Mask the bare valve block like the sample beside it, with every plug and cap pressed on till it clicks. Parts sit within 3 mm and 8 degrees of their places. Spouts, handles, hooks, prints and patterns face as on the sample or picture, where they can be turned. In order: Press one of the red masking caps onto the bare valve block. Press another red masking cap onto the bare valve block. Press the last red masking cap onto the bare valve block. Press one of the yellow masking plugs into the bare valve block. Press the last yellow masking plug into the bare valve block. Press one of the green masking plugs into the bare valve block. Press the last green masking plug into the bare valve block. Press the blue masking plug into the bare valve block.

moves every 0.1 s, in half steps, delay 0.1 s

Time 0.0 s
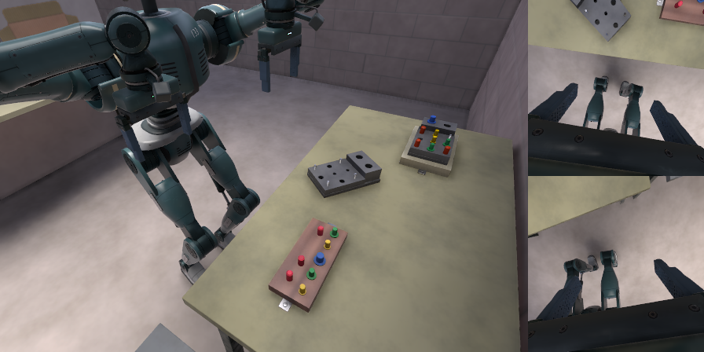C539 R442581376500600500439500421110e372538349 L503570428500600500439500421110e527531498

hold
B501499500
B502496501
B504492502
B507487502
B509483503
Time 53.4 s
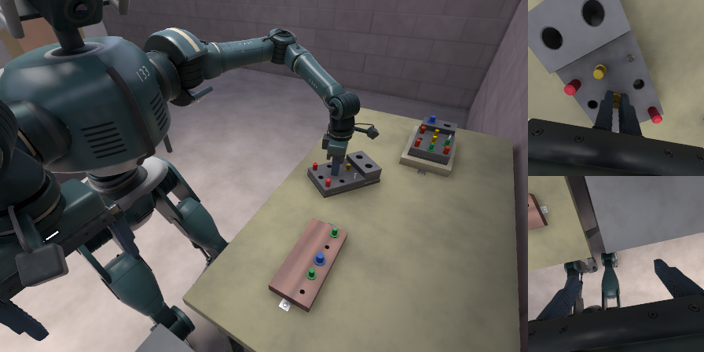C539 R441581297500600500447500415110e375537263 L544637417501600499466499406010e506562480

L500494500
L498500501
hold
hold
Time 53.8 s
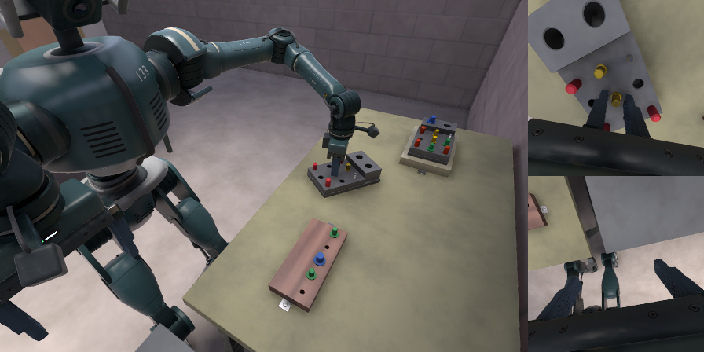C539 R441581297500600500447500415110e375537263 L544637417500600499466499406024e506562479

L498488501
L500470496
L494448473500500500503e511482488
L490438444e519480471
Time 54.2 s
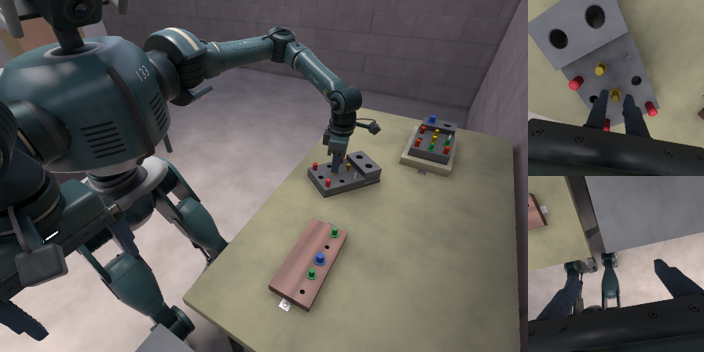C539 R441581297500600500447500415110e375537263 L543630415500600499466499406025e506560479

L486458419e531486449
L481488400e540492426
L482500390
L482502390
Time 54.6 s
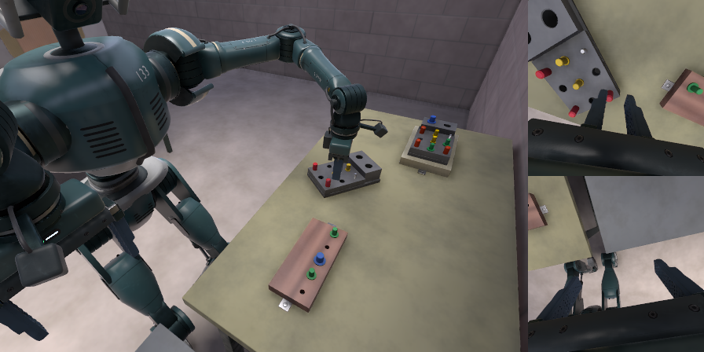C539 R441581297500600500447500415110e375537263 L540625394500600500466500406027e514558464

L479502390
L478502393
L479510394
L483516404
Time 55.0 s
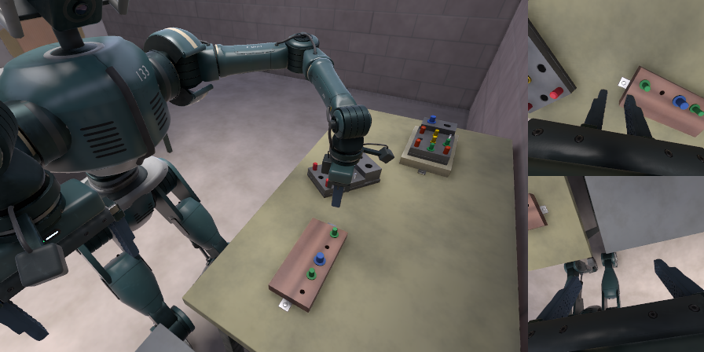C539 R441581297500600500447500415110e375537263 L535625373500600500466500406027e519559448

L488524434
L494528473
L498518494
hold
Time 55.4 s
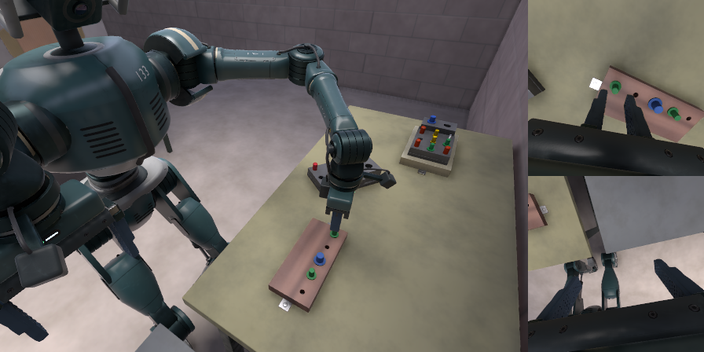C539 R441581297500600500447500415110e375537263 L533631361500600500466500406027e520562434

hold
L501512502
L504522502
L502530503
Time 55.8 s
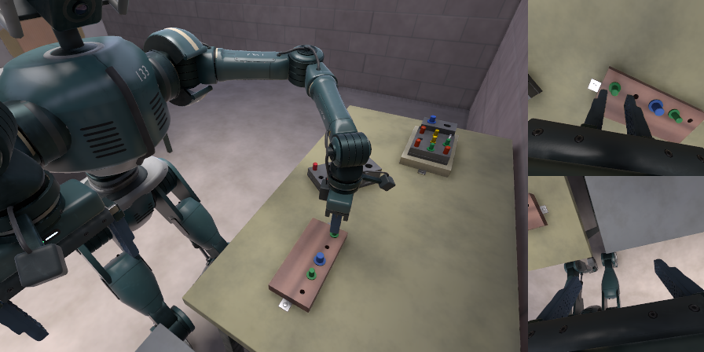C539 R441581297500600500447500415110e375537263 L534633362500600500466500406027e520563434

L500532500e500510496
L500528500e500506496
L500518500
L500508500
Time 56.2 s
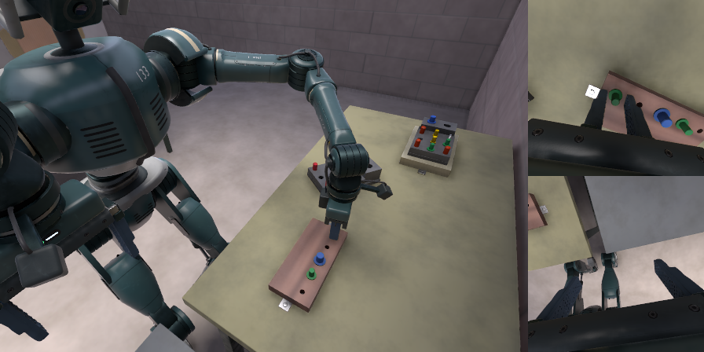C539 R441581297500600500447500415110e375538263 L534639362500600500466500406027e520565433

hold
L500500500
L500500500500500500473
L500502500
hold
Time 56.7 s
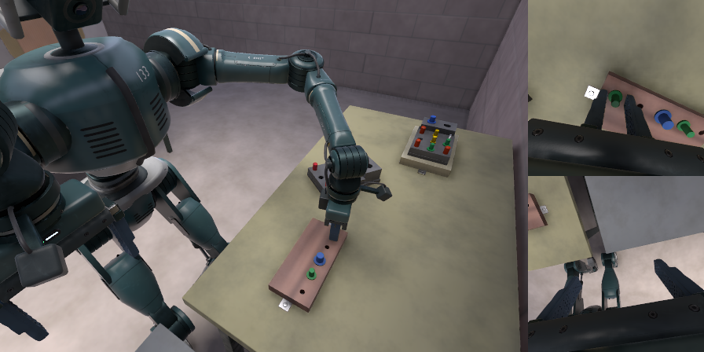C539 R441581297500600500447500415110e375538263 L534639362500600500466500406018e520565433

hold
hold
hold
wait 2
L500484500
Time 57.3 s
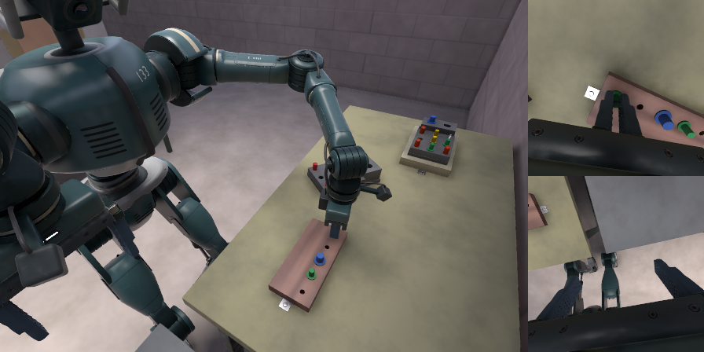C539 R441581297500600500447500415110e375538263 L534639362500600500466500406010e520565433

L500466500
L502438506
L504418517
L514430548
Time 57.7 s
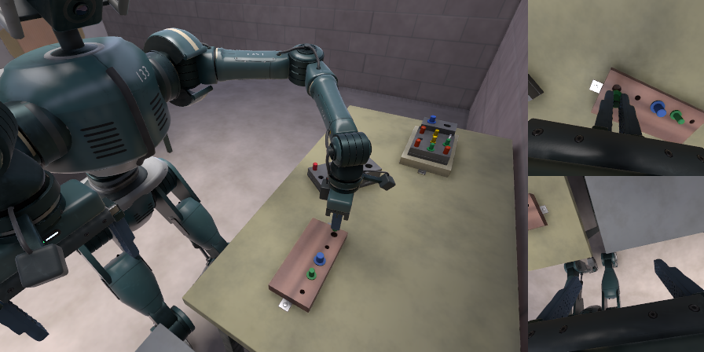C539 R441581297500600500447500415110e375538263 L534629363500600500466500406010e520562435

L523462580
L529486596
L530498598
L530500602
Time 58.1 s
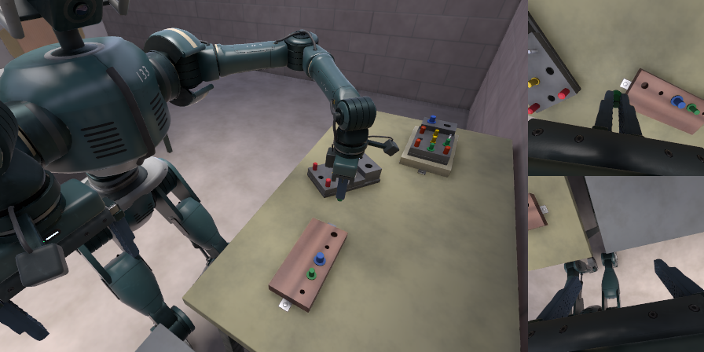C539 R441581297500600500447500415110e375538263 L540622383500600499466499406010e517558454

L529500600e476494573
L529504600
L526508592
L518516565
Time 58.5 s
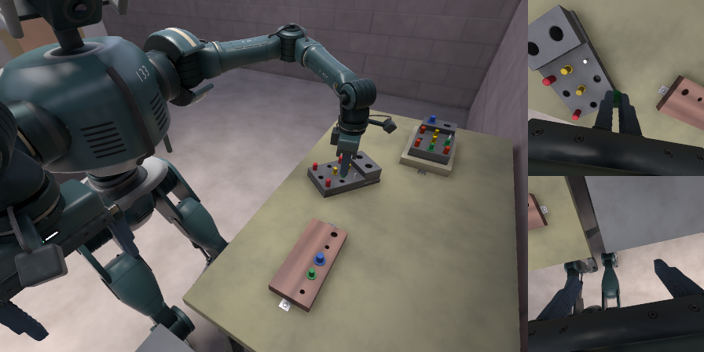C539 R441581297500600500447500415110e375538263 L546622404500600499466499406010e511558470

L511520531
L505516511
hold
hold
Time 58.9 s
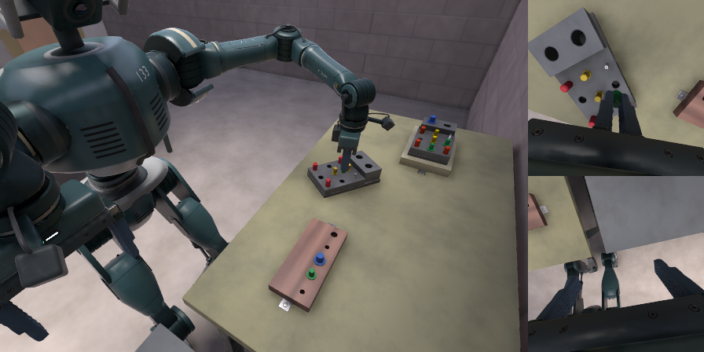C539 R441581297500600500447500415110e375538263 L548625409500600500466500406010e510559473

hold
L499512498
L502524499
L503532501
L500534500
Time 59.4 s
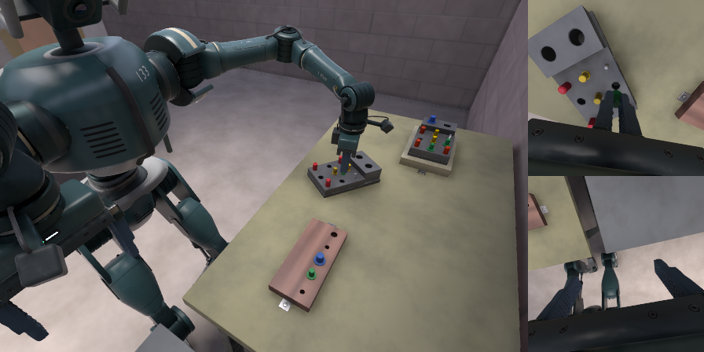C539 R441581297500600500447500415110e375537263 L548628409500600500466500406010e510560472

L500530500
L500522500
L500518500
L500518500
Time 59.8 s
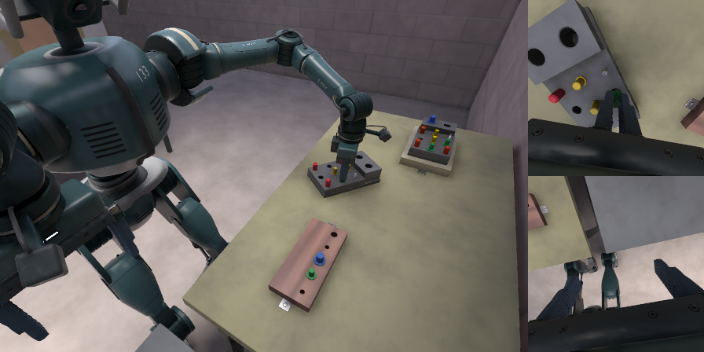C539 R441581297500600500447500415110e375537263 L548635408500600500466500406010e511562471

L498518501
L499518503
L498526504
L498534504
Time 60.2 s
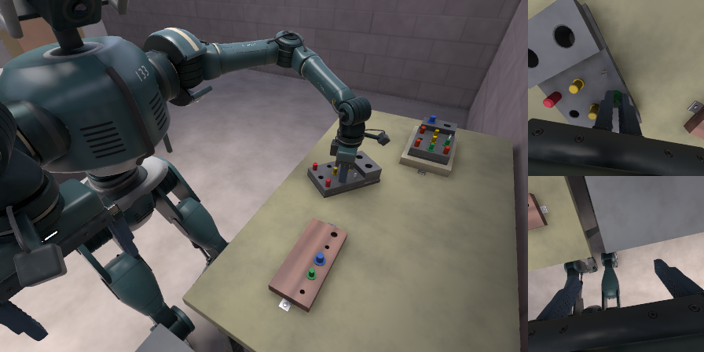C539 R441581297500600500447500415110e375537263 L548637409501600499466499406010e511563471

L499542506
L497550507
L497552507504500502500
hold
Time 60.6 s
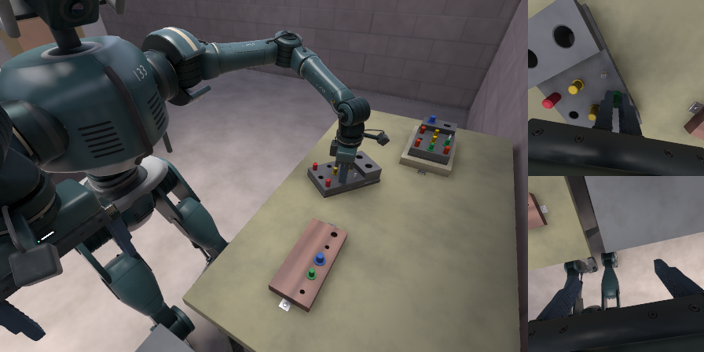C539 R440581297500600500447500415110e375537263 L548637408502600499466499406010e511563471

hold
L496532505
L498516504
L498504501
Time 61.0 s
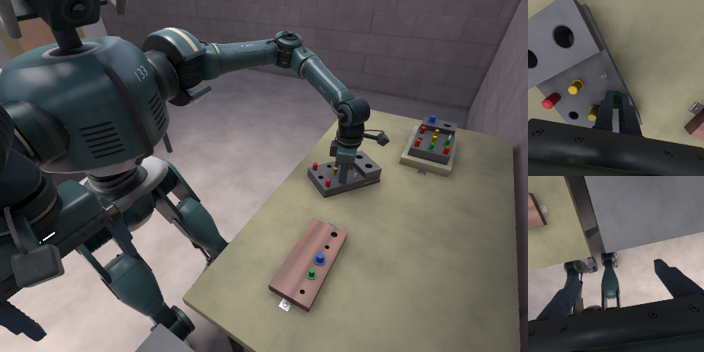C539 R441582297500600500447500415110e375538263 L548637409501600499466500406010e511563471

L498494501502500503500
L498492501
hold
hold
hold
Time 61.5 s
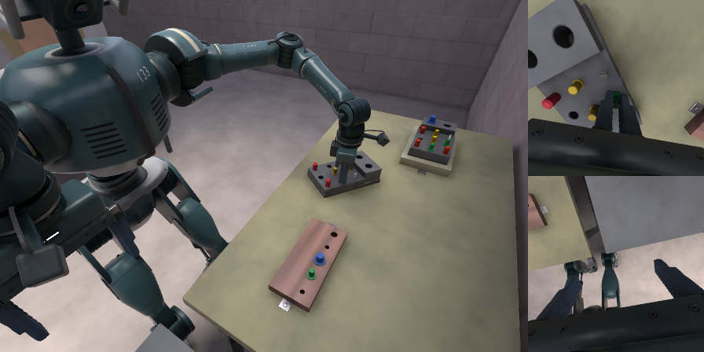C539 R441581297500600500447500415110e375538263 L548637409501600499466500406010e511563471

L498494501501500502514
hold
L498496501
L500500500
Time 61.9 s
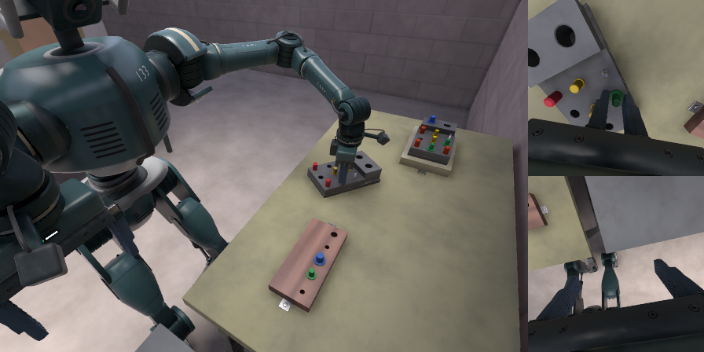C539 R441581297500600500447500415110e375537263 L548636409501600499466500406024e511563472

L500488500
L500470496e502484499
L491448475
L479438449500502500500
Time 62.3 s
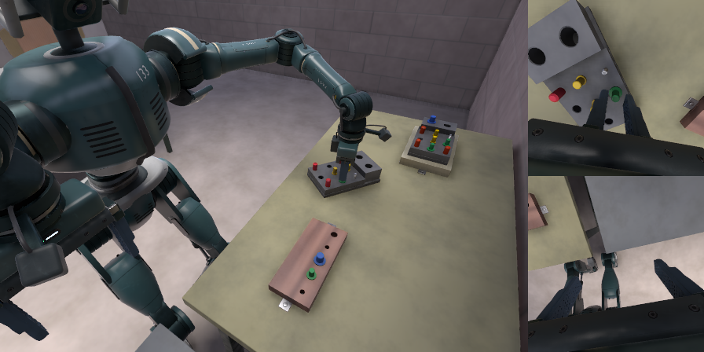C539 R441581297500600500447500415110e375537263 L547630406500600500466500406024e511560471

L468460425501504502503
L461486406501506502500
L457500397500506500500
L457502397500506500500e524498420
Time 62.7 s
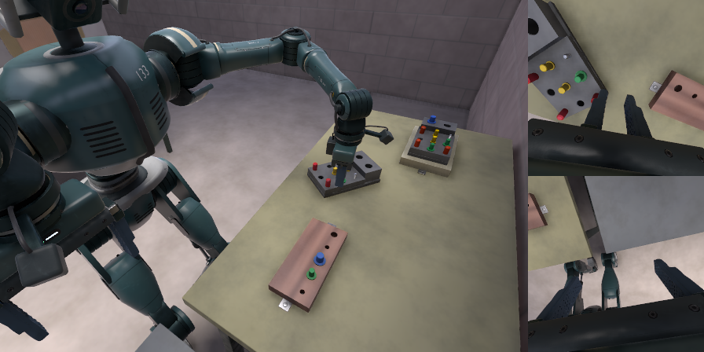C539 R441581297500600500447500415110e375537263 L539625387500600500462500407027e516559458

L458502398500506500500e520494416
L458502398
L457502399500504500500
L457500399497506499500
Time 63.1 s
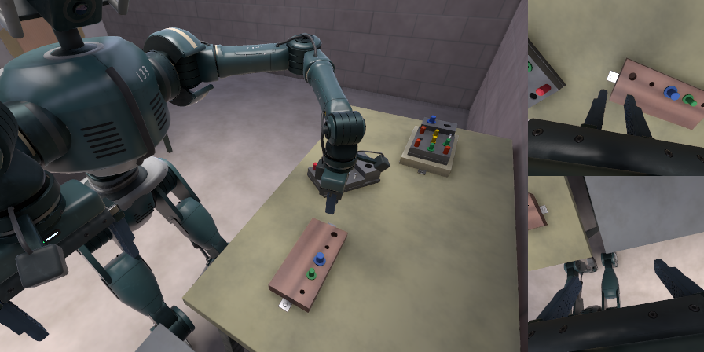C539 R441581297500600500447500415110e375537263 L529625365500600501459501409027e520558438

L458500398497506499500
L458502398500506500500
L458510401500506500500
L461516411
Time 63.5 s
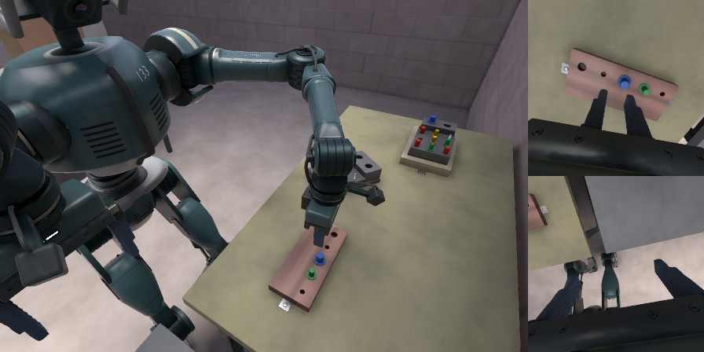C539 R441581297500600500447500415110e375537263 L520626343500600501455501411027e518560416

L476524441497504499500
L491526475
L498518494
L500506500500500500500
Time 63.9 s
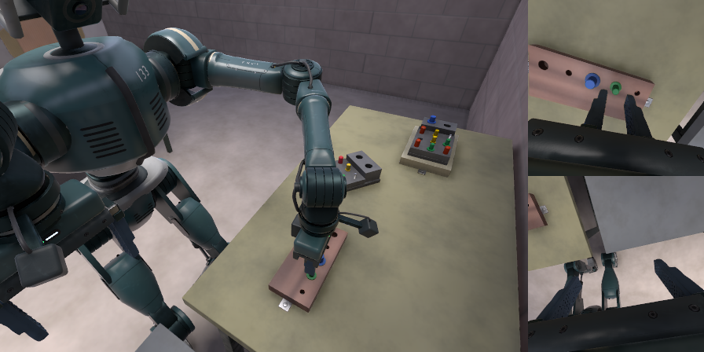C539 R441581297500600500447500415110e375537263 L516630334500600500453500412027e515563409

hold
L500500500
L500502500
L500510500
L499520503
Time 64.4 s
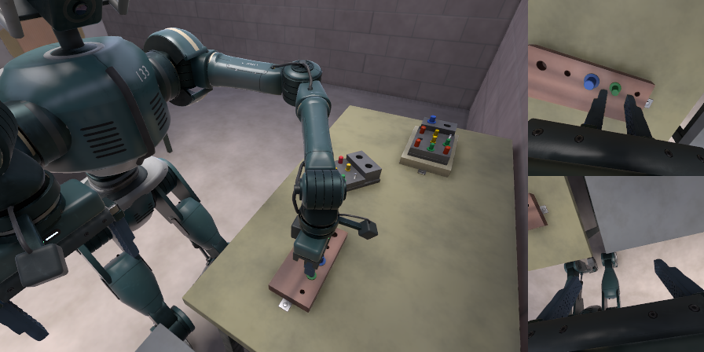C539 R441581297500600500447500415110e375537263 L516632334500600500453500412027e515564408

L499530503
L501534502
L500528500
L500518500
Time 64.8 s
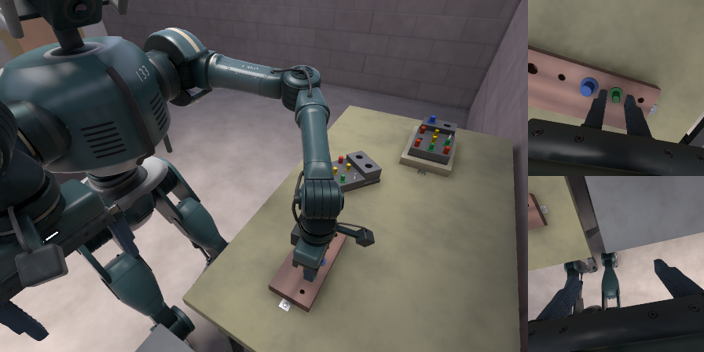C539 R441581297500600500447500415110e375537263 L516637335500600500453500412027e515566408

hold
L500502500
L500500500500500500473
hold
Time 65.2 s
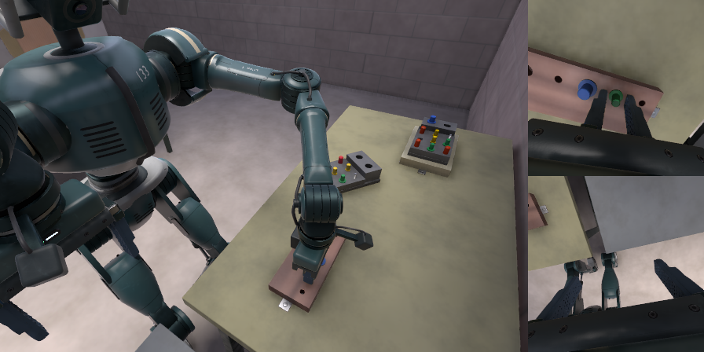C539 R441581297500600500447500415110e375537263 L516639335500600500453500412026e515568408

L500502500
hold
hold
hold
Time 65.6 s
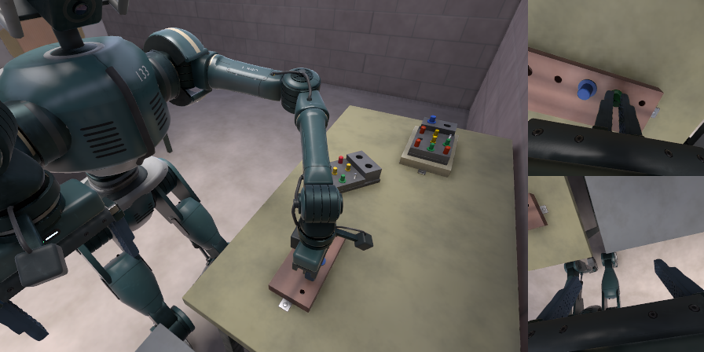C539 R441581297500600500447500415110e375537263 L516639335500600500453500412010e515568408

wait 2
L500486500
L501468502
L502438503
L503420512500498500500e509450518
L509432544
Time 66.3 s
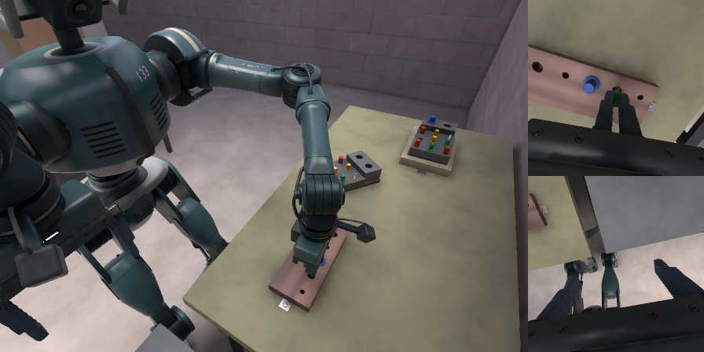C539 R441581297500600500447500415110e375538263 L517629335500600500453500411010e516561410

L517458577501496502500
L520482594501494502500
L521496599500494500500
L519500600500496500500
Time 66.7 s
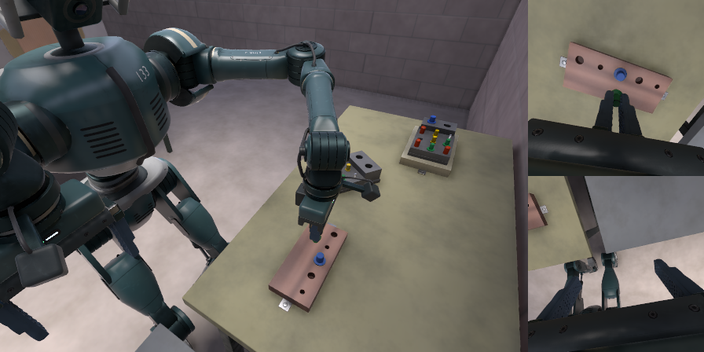C539 R441581297500600500447500415110e375538263 L520621352500600500457500410010e520557430

L521500599501496502500
L522500600503496501500
L522500600502496499500
L521500599500494500500
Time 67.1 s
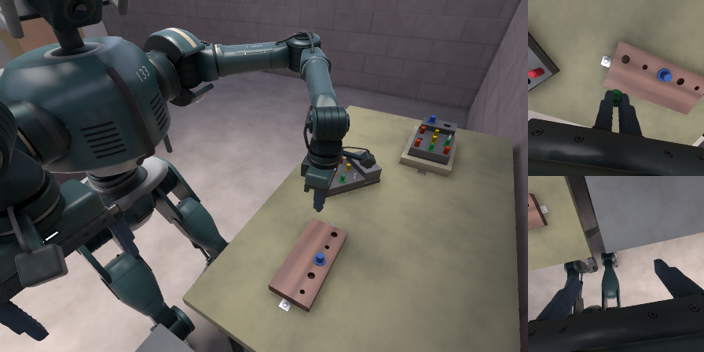C539 R441581297500600500447500415110e375538263 L525621374500600500459500409010e518557452

L519500600501494502500
L520500601501496502500
L521500599502496499500e462498582
L521504599502496499500e457496578
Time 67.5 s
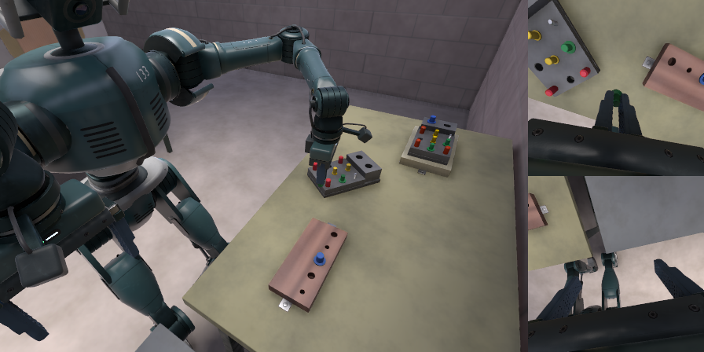C539 R441581297500600500447500415110e375538263 L529621394500600500463499407010e513558467

L518510591501496502500
L511516562501496502500
L505520530
L504516509
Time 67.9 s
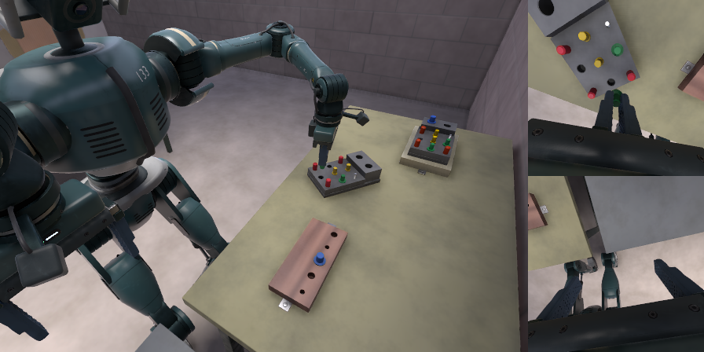C539 R441581297500600500447500415110e375538263 L533624413500600500466500406010e504558482

hold
L500500500
hold
L500502500
L500512500
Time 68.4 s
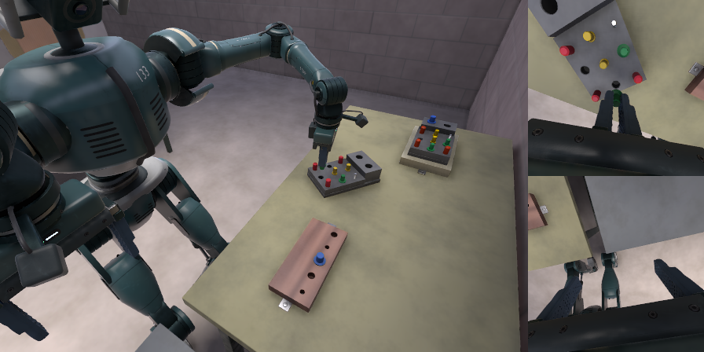C539 R441581297500600500447500415110e375538263 L533625414500600500466500406010e504559482

L500524500
L500532500
L500532500
L498528501
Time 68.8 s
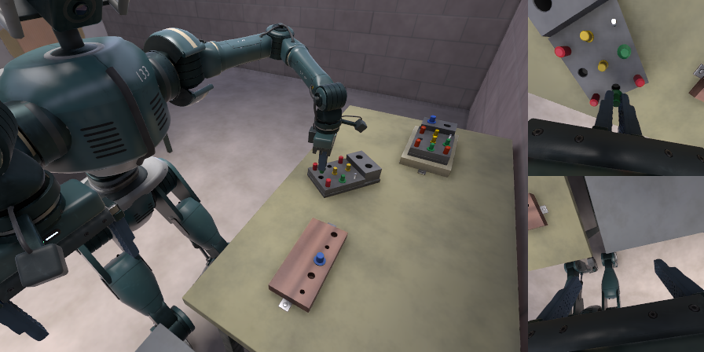C539 R441581297500600500447500415110e375538263 L533631414500600500466500406010e505560481

L500522500499500498500
L500518500
L500516500500500500500
L500518500
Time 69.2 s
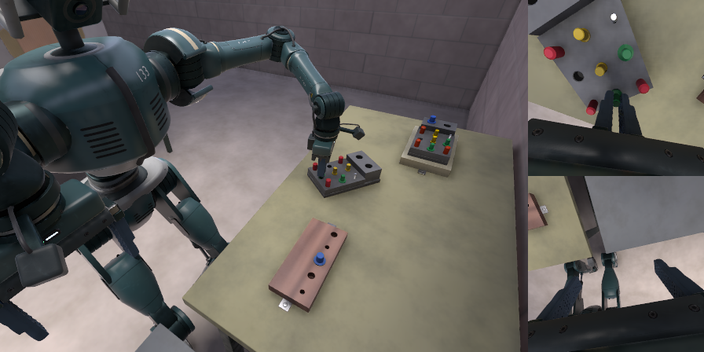C539 R441581297500600500447500415110e375538263 L533636414500600500466500406010e505561481

L498520501
L499522503
L498530504
L498540504
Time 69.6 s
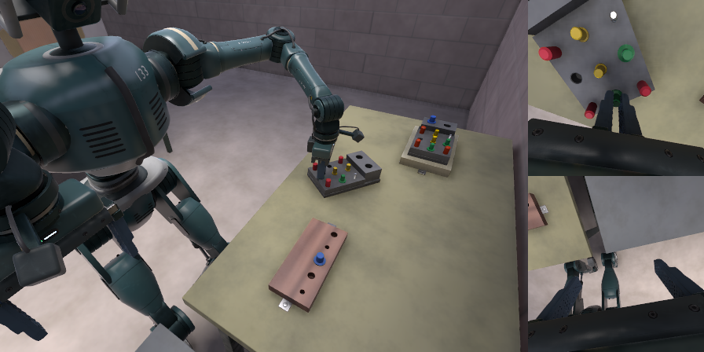C539 R441581297500600500447500415110e375537263 L533637414500600500466500406010e505562480

L499546506
L497546507
L497544507
hold
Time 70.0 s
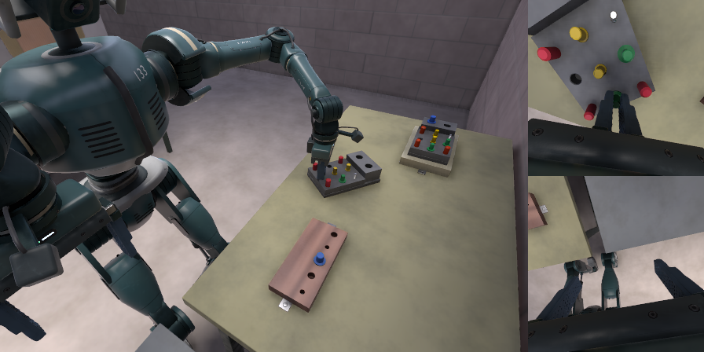C539 R440582297500600500447500415110e375537263 L533637414501600499466499406010e505562481

hold
L498528504
L498514501
L498504501
L498494501
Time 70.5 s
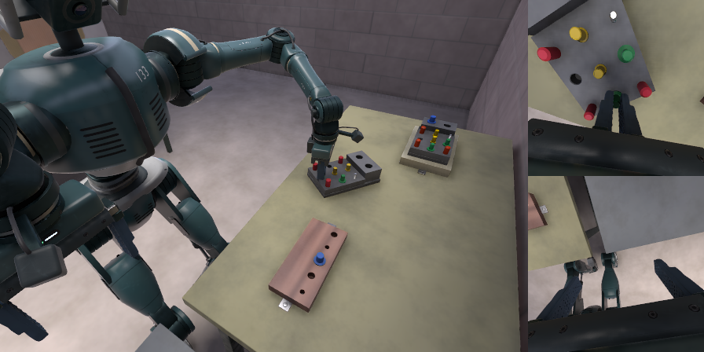C539 R441582297500600500447500415110e375538263 L533637414501600499466500406010e505562481

L500492500
hold
hold
hold
L500494500501500502514
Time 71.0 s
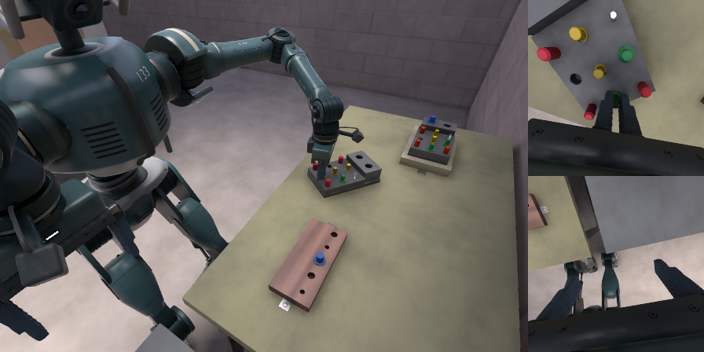C539 R441581297500600500447500415110e375538263 L533637414501600499466500406010e505562481

hold
L498498501
hold
L498492501
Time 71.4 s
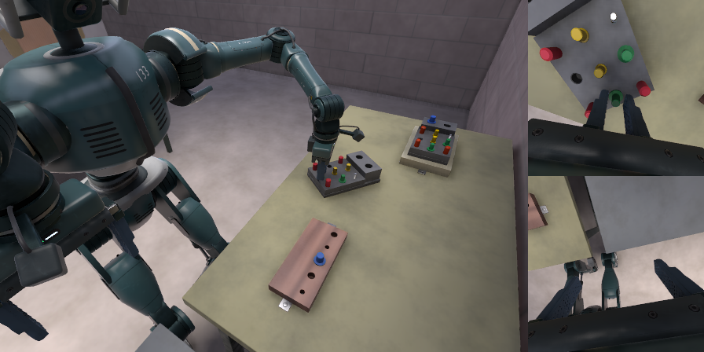C539 R441581297500600500447500415110e375537263 L533637414500600500466500406024e505562481

L498472497500500500507
L497450481
Re500500500 L495438458e517478475
L489456431
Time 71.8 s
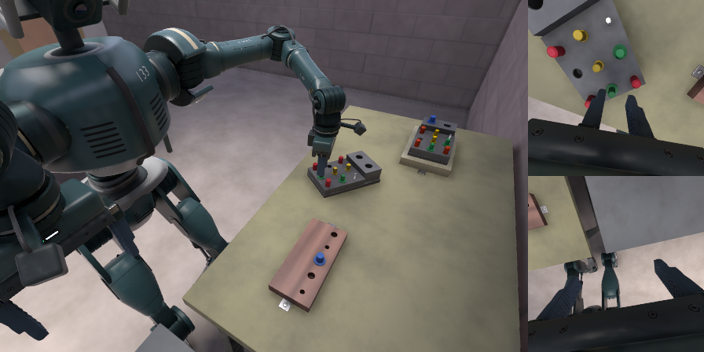C539 R441581297500600500447500415110e375538263 L532627409500600500466500406031e506559479

L486484412
L486500404
L486502402
L485502403
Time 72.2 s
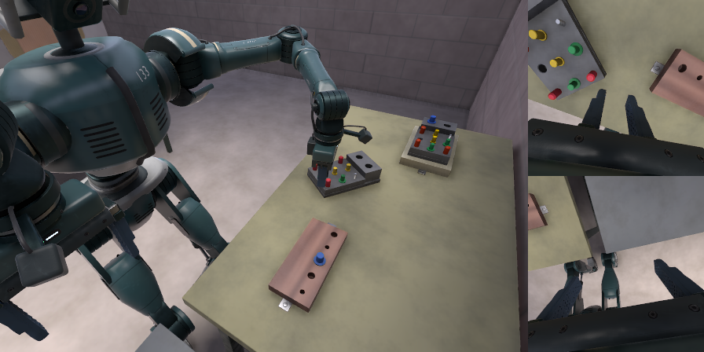C539 R441581297500600500447500415110e375537263 L529625392500600500466500406031e513558466

L484500401
L485502403e520498409
L486502402e514496403
L488502403
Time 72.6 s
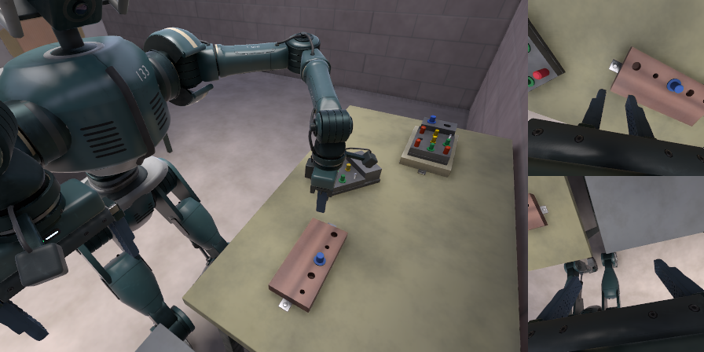C539 R441581297500600500447500415110e375537263 L526625367500600500466500406031e520558441

L485502403
L485510407
L486518416
L491524446
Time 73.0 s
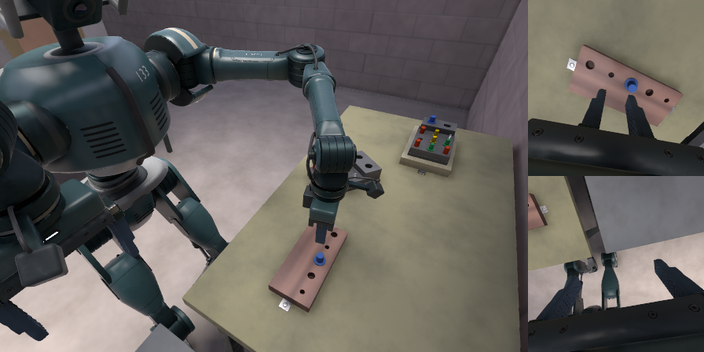C539 R441581297500600500447500415110e375537263 L522627347500600500466500406031e519560421

L496526476
L501516494
hold
hold
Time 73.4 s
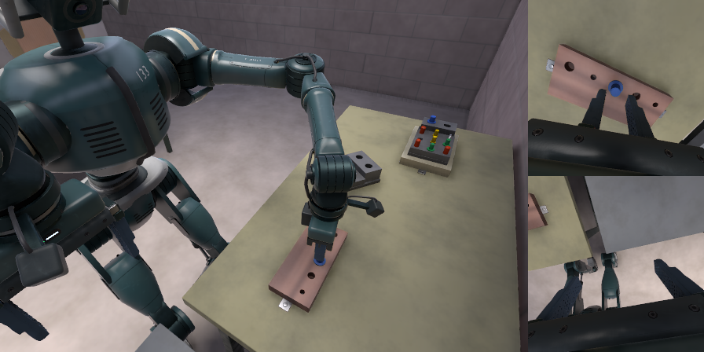C539 R441581297500600500447500415110e375537263 L522631344500600500466500406031e518562417

L500512500
L500522500
L501530502
L501532502
L498528501
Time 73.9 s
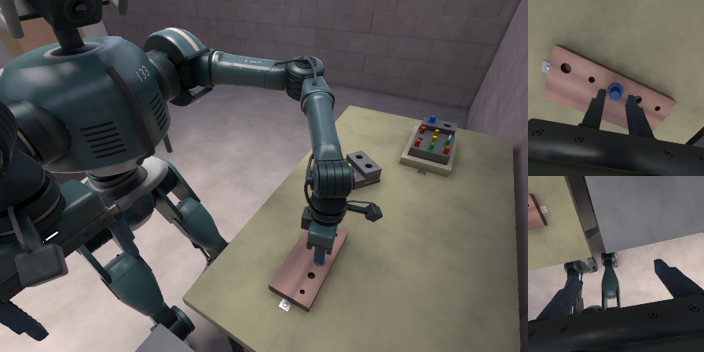C539 R441581297500600500447500415110e375537263 L522635344500600500466500406031e518564417

L500518500
L500508500
hold
hold
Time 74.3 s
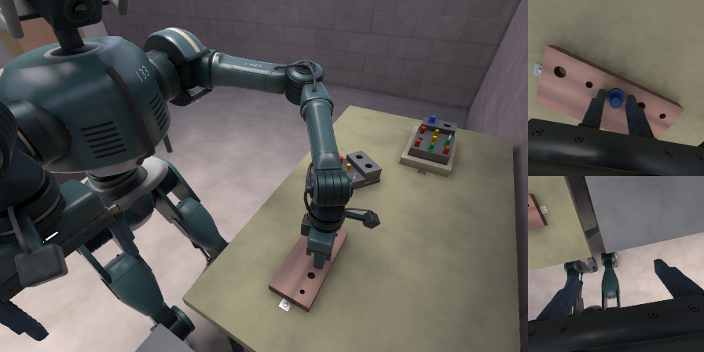C539 R441581297500600500447500415110e375537263 L522639344500600500466500406031e518567417

L500500500500500500469
hold
L500502500
hold
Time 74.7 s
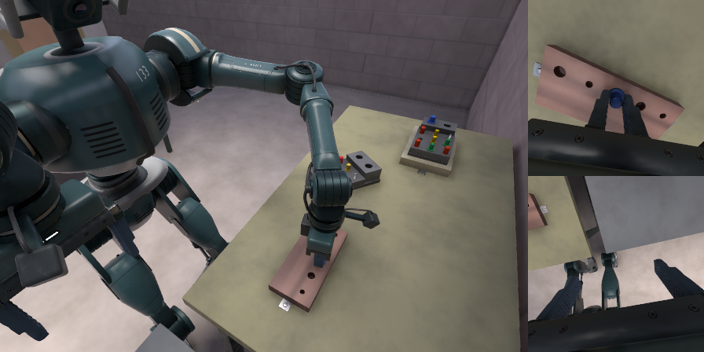C539 R441581297500600500447500415110e375537263 L522639344500600500466500406016e518567417

hold
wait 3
L500486500
L500466500
L502432499
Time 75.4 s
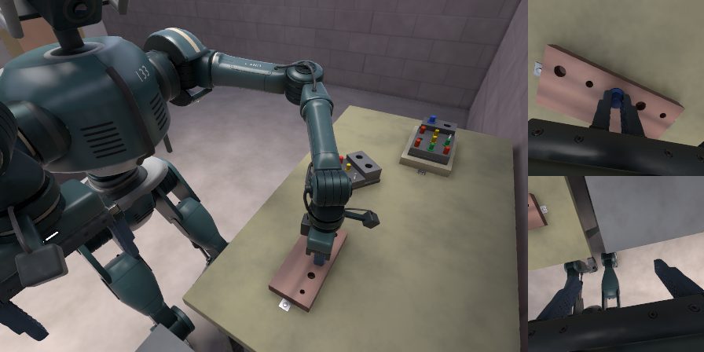C539 R441581297500600500447500415110e375537263 L522637344500600500466500406015e518565417

L503408505
L517414534
L530440564
L541470585
